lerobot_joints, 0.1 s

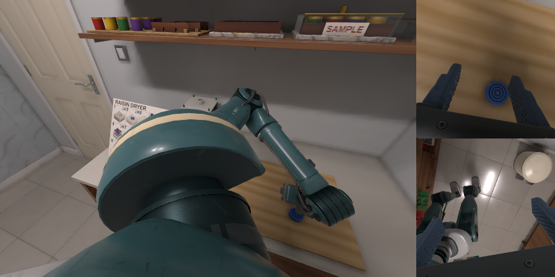R joints 10 131 22 115 -39 97 -146, 284 -304 478, 0 0 -100, 0 -100 0, 110. L joints 79 54 -108 128 -138 104 138, 388 308 129, 33 55 -77, 86 -51 0, 60. Torso joints 488. Base. Head 77 38. Camera 49 84 589, 18 77 -62, 97 -22 0
{"right_j1.pos": 10.3, "right_j2.pos": 131.3, "right_j3.pos": 22.2, "right_j4.pos": 115.4, "right_j5.pos": -38.5, "right_j6.pos": 97.1, "right_j7.pos": -146.5, "right_grip.pos": 100, "left_j1.pos": 79.2, "left_j2.pos": 54.2, "left_j3.pos": -107.5, "left_j4.pos": 128.0, "left_j5.pos": -138.4, "left_j6.pos": 103.8, "left_j7.pos": 137.8, "left_grip.pos": 55, "t1.pos": 488.0, "forward.pos": 0.0, "left.pos": 0.0, "turn_left.pos": 0.0, "pan.pos": 77.1, "tilt.pos": 38.0}

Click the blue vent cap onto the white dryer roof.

{"right_j1.pos": 10.3, "right_j2.pos": 131.3, "right_j3.pos": 22.2, "right_j4.pos": 115.4, "right_j5.pos": -38.4, "right_j6.pos": 97.1, "right_j7.pos": -146.4, "right_grip.pos": 100, "left_j1.pos": 77.4, "left_j2.pos": 46.3, "left_j3.pos": -107.4, "left_j4.pos": 122.6, "left_j5.pos": -137.8, "left_j6.pos": 103.8, "left_j7.pos": 140.2, "left_grip.pos": 55, "t1.pos": 487.9, "forward.pos": 0.0, "left.pos": 0.0, "turn_left.pos": 0.0, "pan.pos": 77.0, "tilt.pos": 38.0}
